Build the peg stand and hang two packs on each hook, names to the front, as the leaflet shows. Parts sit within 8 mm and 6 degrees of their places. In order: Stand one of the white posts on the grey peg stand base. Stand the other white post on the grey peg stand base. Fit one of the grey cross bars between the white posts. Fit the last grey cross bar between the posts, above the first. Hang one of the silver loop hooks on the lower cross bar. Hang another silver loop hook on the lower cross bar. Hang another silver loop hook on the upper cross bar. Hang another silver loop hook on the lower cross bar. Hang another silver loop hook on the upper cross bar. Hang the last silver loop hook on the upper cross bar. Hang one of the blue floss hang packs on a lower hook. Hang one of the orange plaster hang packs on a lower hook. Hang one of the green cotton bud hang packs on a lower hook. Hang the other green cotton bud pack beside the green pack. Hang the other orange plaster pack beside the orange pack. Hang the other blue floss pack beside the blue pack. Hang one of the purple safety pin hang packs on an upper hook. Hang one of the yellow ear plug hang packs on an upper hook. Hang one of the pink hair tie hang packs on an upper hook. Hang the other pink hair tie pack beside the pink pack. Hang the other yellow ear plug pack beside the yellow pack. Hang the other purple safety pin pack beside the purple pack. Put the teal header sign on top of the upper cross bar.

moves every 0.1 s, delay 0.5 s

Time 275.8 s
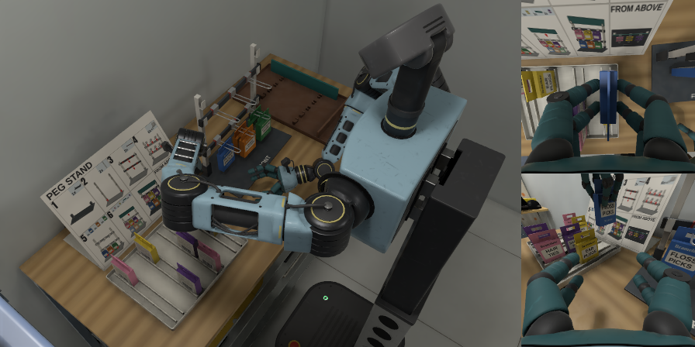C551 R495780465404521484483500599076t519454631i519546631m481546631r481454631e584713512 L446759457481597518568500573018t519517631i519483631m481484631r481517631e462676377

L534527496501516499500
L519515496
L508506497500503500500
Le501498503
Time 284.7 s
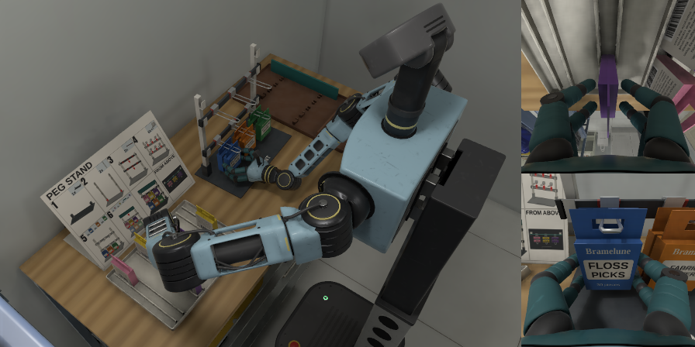C551 R476792502417519553554499584065t519460631i519541631m481541631r481460631e572727493 L448791395521597486558499581033t519525631i519476631m481476631r481525631e463688351

Rr500496500 Lt500496500i500505500m500505500r500494500
Ri500502500m500502500 Lt500499500i500503499m500503499r500496499
Rm500501500 Lt500496498i500508497m500508497r500491496
Lt500494497i500511495m500511495r500489495
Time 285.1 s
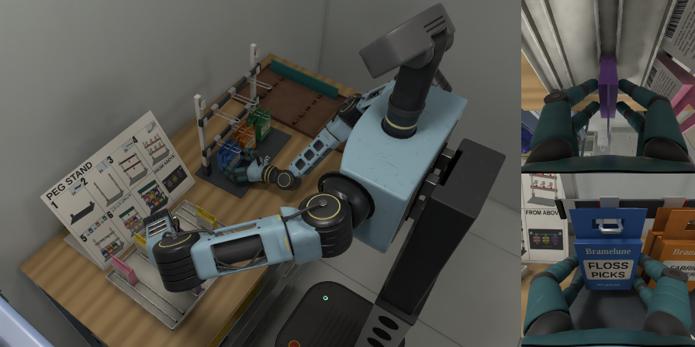C551 R476792502417519553554499584068t519458631i519543631m481543631r481458631e572727493 L447791395521597486558499581022t519519631i519481631m481481631r481519631e463688351

Li500510496
R503499499 Lt500495498m500510496
R511499494e503499504
R521499487e510499508
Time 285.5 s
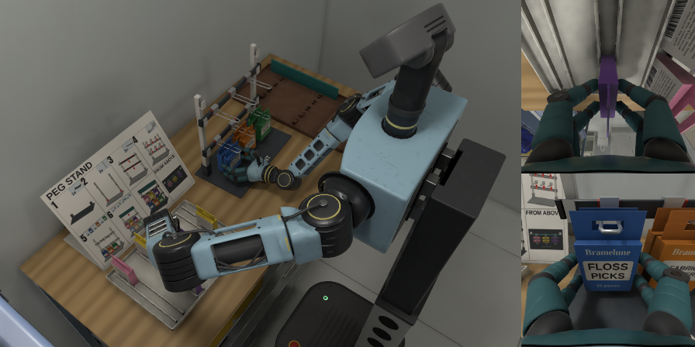C551 R476792502417519553554499584075t519455631i519546631m481546631r481455631e572727493 L447791395521597486558499581019t519518631i519482632m481482632r481517632e463688351

R533498479499497500500e519498514
R542495472498493499500e528496520
R548491462496483498500e535488530
R549488453495473498500e537481535 L502498501
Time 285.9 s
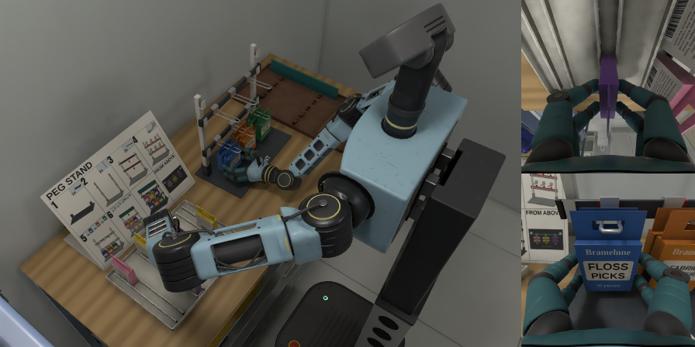C551 R477792501417519553554499584075t519454631i519546631m481546631r481454631e572727493 L447791395521597486558499581017t519517630i519484631m481483631r481516631e463688351

R544488444495463498500e531476534 L501490500
R536488438496458499500e521476528 L501479500
R525488434499458501500e508481519 L501466500
R515487434501461502500e496486512 L501455500
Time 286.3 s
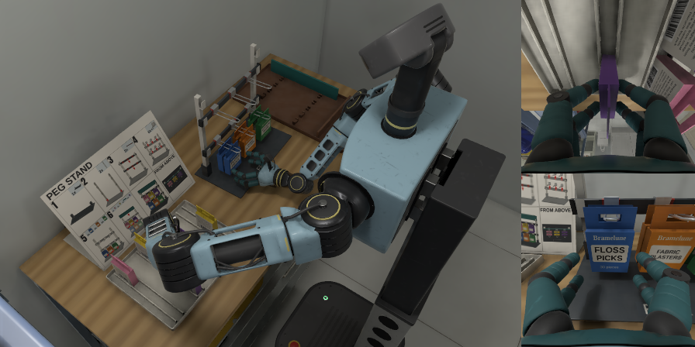C551 R488790493414521546547500588075t519454631i519546631m481546631r481454631e580725500 L447791395521597486558499581017t519517630i519484631m481483631r481516631e463688351

R507487444503469503500 L501443500
R503488457503478503500 L502433501e502471481
R501491474 L509430510499503497500e501472489
R501495487501494502500 L518434521499507495500e499474503
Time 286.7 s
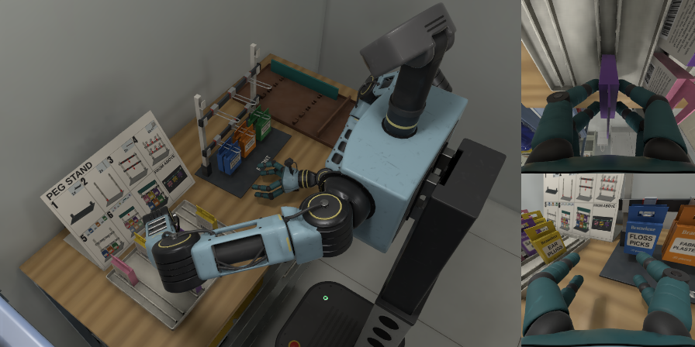C551 R500786473403524506507504600075t519454631i519546631m481546631r481454631e589718509 L448786395521597486558499581017t519517630i519484631m481483631r481516631e463685348

R501498495 L530448536499513492500e495483519
L540463547499517491500e492490535
L547483554499520491500e491498550
L551498557500522493500
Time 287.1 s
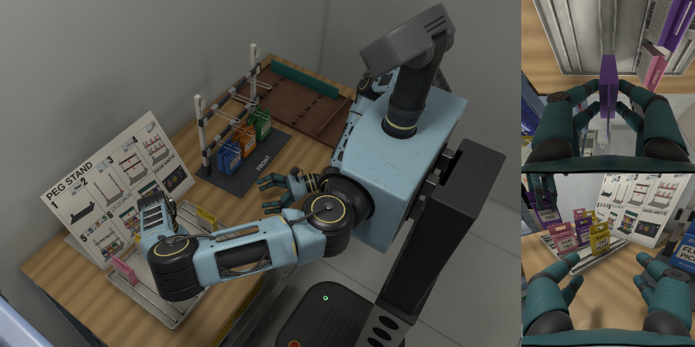C551 R502783457404522480480501598075t519454631i519546631m481546631r481454631e587716511 L448769395520597486558499581017t519517630i519484631m481483631r481516631e463678343

L551512557501522496500
R501499500 L550521557502522498500
L547528557503522501500
L543533557504521504500
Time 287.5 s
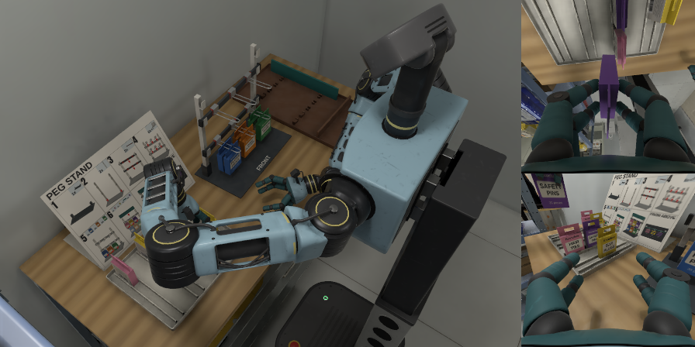C551 R502782455405521477477500597075t519454631i519546631m481546631r481454631e586716511 L459752409526595481571494570017t519517630i519484631m481483631r481516631e462671350

L538535558504520506500
L532536556503519508500
L524531549503515508500
L516524538503511507500
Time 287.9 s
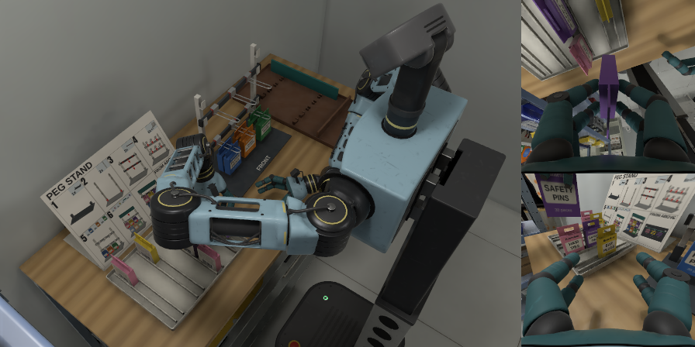C551 R502782455405521477477500597075t519454631i519546631m481546631r481454631e586716511 L475757428523594475586491550017t519517630i519484631m481483631r481516631e461675371

L508514523
L503506510502503502500
L501502502
hold
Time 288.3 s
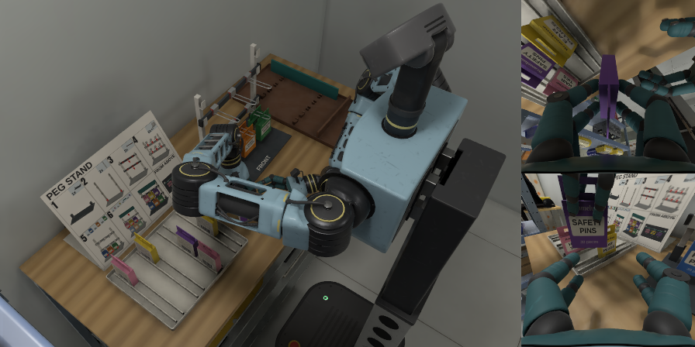C551 R502782455405521477477500597075t519454631i519546631m481546631r481454631e586716511 L485769446511596473595497530017t519517630i519484631m481483631r481516631e468683392

hold
hold
hold
hold
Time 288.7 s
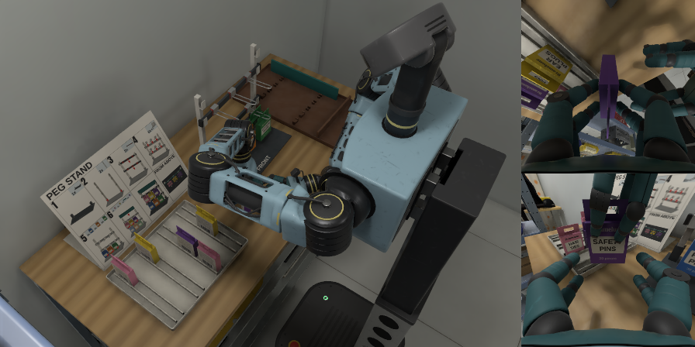C551 R502782455405521477477500597075t519454631i519546631m481546631r481454631e586716511 L487772452507596475597500524017t519517630i519484631m481483631r481516631e472685398

R500500498 L499500498
hold
hold
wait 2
R490499497499499500500t500498500i500502500m500502500r500498500
